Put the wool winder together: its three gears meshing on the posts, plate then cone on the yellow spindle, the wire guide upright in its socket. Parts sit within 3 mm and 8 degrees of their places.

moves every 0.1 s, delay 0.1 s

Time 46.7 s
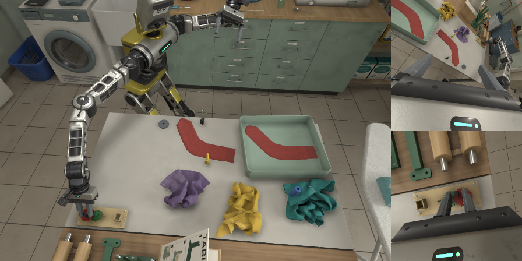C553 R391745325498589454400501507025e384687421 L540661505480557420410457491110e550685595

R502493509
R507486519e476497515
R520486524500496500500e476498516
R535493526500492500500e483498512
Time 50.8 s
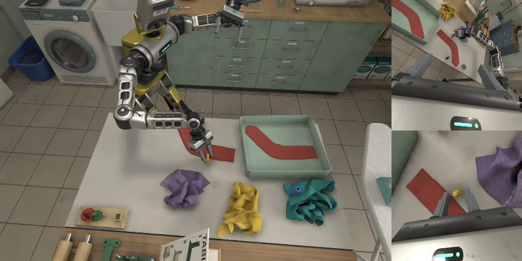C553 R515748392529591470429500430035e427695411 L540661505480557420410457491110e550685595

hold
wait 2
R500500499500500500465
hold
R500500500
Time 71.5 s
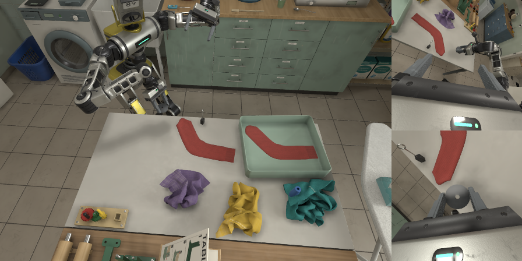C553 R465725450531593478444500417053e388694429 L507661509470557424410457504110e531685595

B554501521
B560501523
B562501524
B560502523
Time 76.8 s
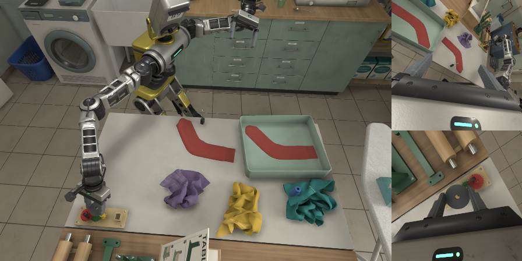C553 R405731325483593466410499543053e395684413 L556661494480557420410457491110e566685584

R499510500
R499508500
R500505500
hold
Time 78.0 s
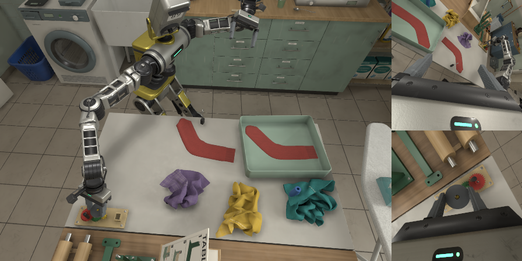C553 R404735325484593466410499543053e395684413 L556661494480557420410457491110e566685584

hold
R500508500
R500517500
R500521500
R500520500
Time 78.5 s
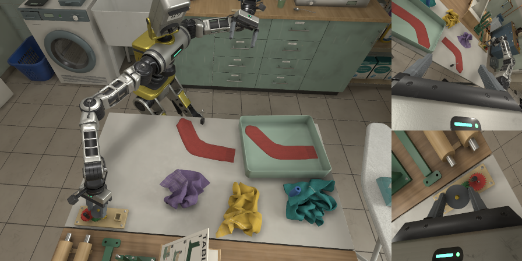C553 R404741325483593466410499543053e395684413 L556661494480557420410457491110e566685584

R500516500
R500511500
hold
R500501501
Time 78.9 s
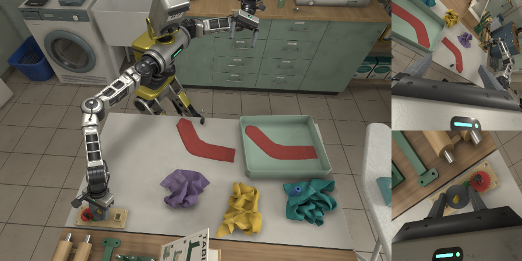C553 R404746325483593466410499543053e396685413 L556661494480557420410457491110e566685584

hold
R500500500
hold
hold
R500500500500500500515
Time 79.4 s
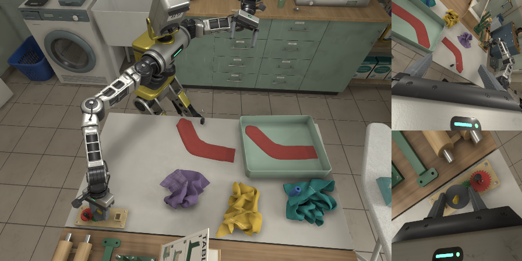C553 R404746325483593466410499543053e396684413 L556661494480557420410457491110e566685584

hold
hold
hold
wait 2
R502489505
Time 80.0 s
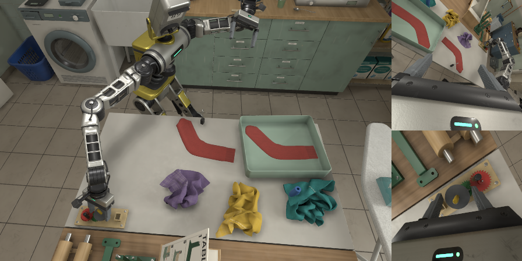C553 R404746325483593466410499543068e396684413 L556661494480557420410457491110e566685584

R503477510
R503466518
R504462522
R503466520
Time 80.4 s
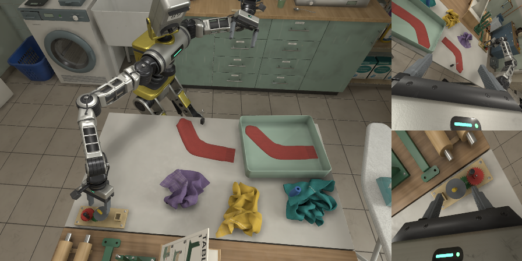C553 R406731333483592466410500543068e389681418 L556661494480557420410457491110e566685584

R502475515e490499509
R501487508e495500505
R501496503e499500501
hold
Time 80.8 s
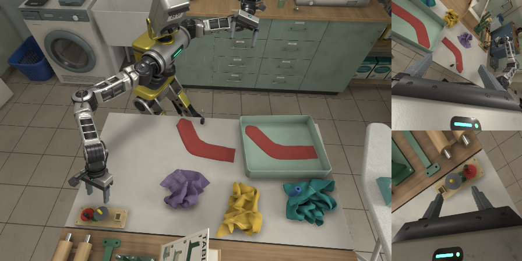C553 R406726336483593466410499543068e387680421 L556661494480557420410457491110e566685583

hold
B500500501
B506500509
B517500525
R503500499 L502501500 B529501542
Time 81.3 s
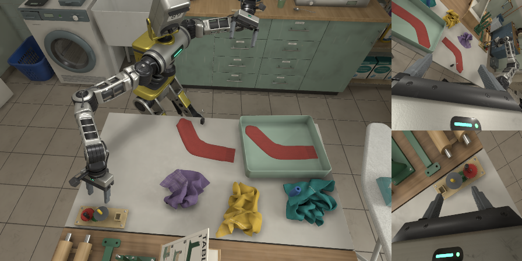C553 R411726334484593466409500541068e393680417 L557661495482557420410457490110e567685586

B538502555
R502500500 L502501501 B544503563
R501500500 B547503567
B545503565
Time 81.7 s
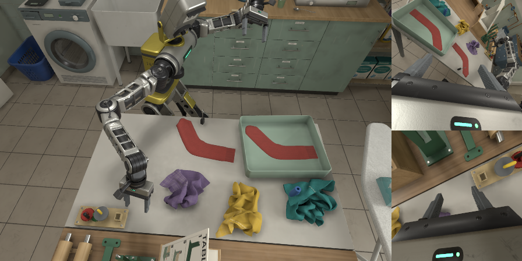C553 R461726323490593464403500525068e431680400 L577661507496557418413457475110e571686598

B539502557
B530501545
B520501529
R497500500 L498499499 B508500512
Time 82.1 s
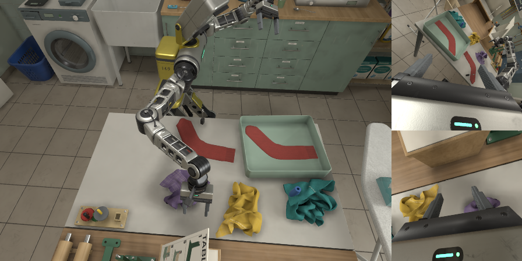C553 R508726320496593463400499509068e462680392 L594661520508557418419456461110e573686608

R496500500 L498499499
hold
hold
hold
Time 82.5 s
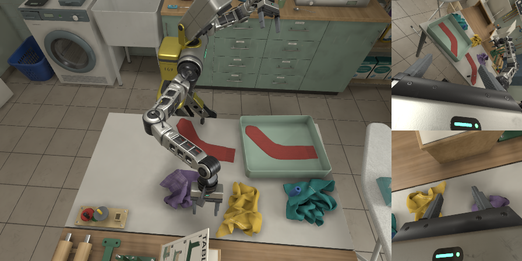C553 R510726320496593462400499508068e462680392 L595661520509557419419457460110e573685608

hold
hold
R513500505499497500500
R527500511498494499500
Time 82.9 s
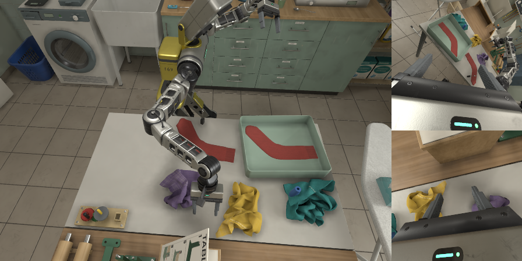C553 R512726321497592462400500507068e462680392 L595661520509557419419457460110e573685608

R540501516496491499500
R548501519495488498500
R553501521495487498500
R553501521495487498500
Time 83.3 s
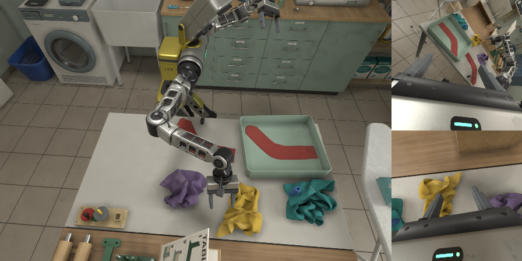C553 R532726328506590456400502490068e467681390 L595661521509557419419457460110e573685608

R554501521495487498500
R553501521495488498500
R553501521496488498500
R553501522496487498500
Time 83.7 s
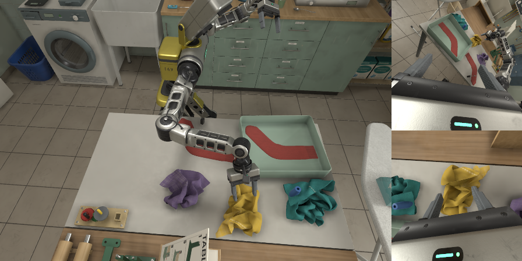C553 R555726337517586452404503472068e478685387 L595661521509557419419457460110e573685608

R553501522495487498500
R553501522495488498500
R553501521495488498500
R553500521495487498500
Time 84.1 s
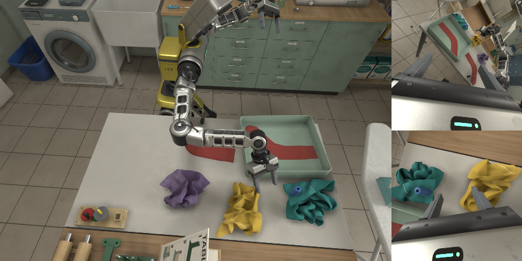C553 R581727348530581450412502452068e492690386 L595661521509557419419457460110e573685608

R553500522495487498500e535509503
R551500522495488498500e535507505
R542500518495490499500e529504505
R531501513497492499500e521505505
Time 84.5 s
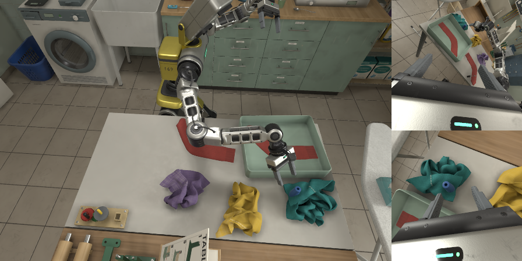C553 R601727356539577450421500438068e507694388 L595661521509557419419457460110e573686608

R516499506e510504503
R504500502e503501501
R500500500e499500500
Re500500500
hold
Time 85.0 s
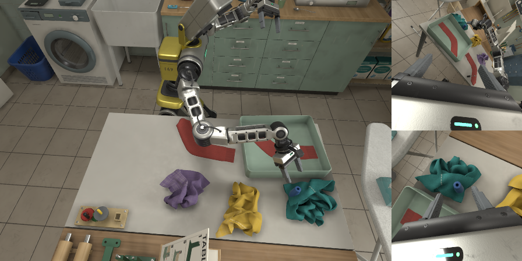C553 R603727357541577451423500436068e510695389 L595661521509557419419457460110e573685608

hold
R503511496499500500482
R507523492
R509531489
R510532489
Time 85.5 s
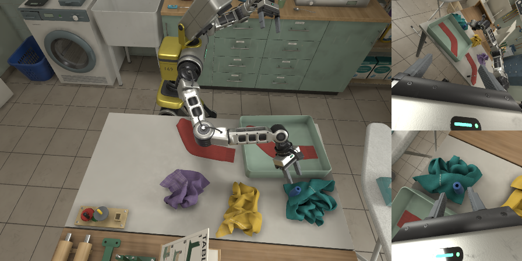C553 R606735354541577450423500437050e512697390 L595661521509557419419457460110e573685608

R508530490
R507525492
R506518493
R504514495
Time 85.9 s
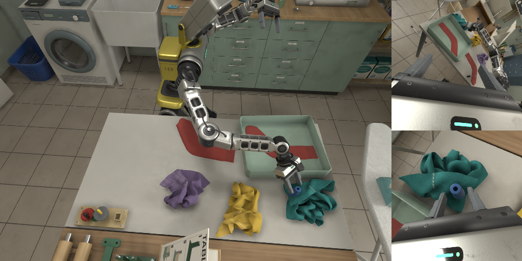C553 R609746351541577450423500436050e516701392 L595661521509557419419457460110e573685608

R502508497
hold
hold
hold
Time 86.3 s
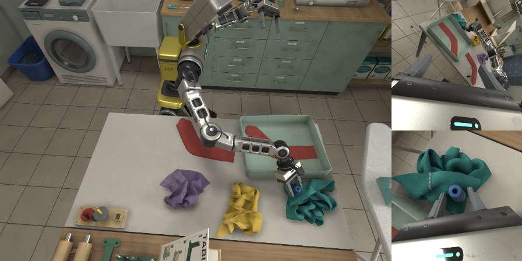C553 R610748350541577450423500436050e517702392 L595661521509557419419457460110e573685608

hold
R500500500500500500460
R500500500500500500460
R500500500500500500464
hold
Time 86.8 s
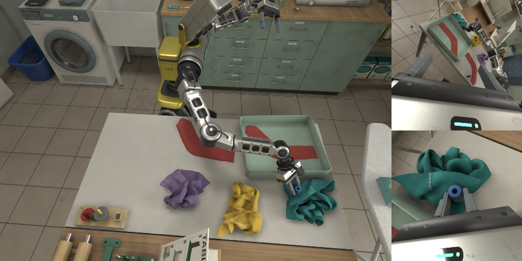C553 R610748350541577450423500436030e517702392 L595661521509557419419457460110e573685608

R499494502
R496484505
R493474507
R489469509
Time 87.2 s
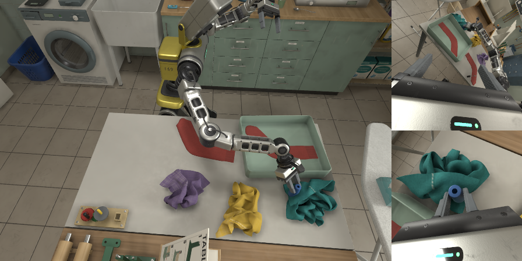C553 R608740352541576450423500436030e514700391 L595661521509557419419457460110e573685608

R484466511500502500500
R477464513500505500500
R472464514500507500500
R470463515501507500500
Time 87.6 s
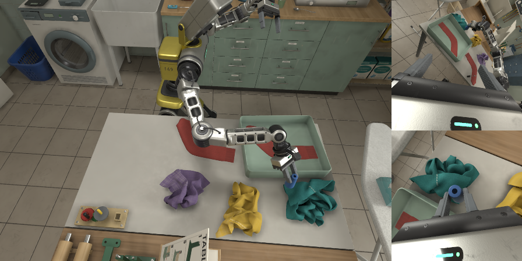C553 R597725358538576447418500442030e506695388 L595661521509557419419457460110e573685608

R472468513501506501500
R478474510500505501500
R487485506500504500500
R495493503
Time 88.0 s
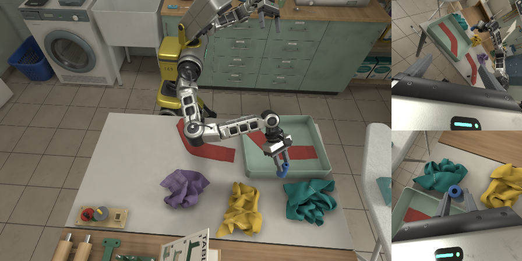C553 R589715362534576445415500448030e501691387 L595661521509557419419457460110e573685608

hold
hold
hold
B496500496
B486500485
